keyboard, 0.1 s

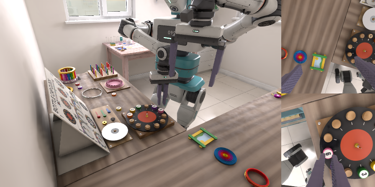R 112 450 712, 0 100 0, -99 0 -12, 16. L 172 220 507, 0 100 0, -82 0 57, 128. Base. Camera 537, 0 49 87, 100 -1 0

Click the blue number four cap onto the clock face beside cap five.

B 4 0 0.6
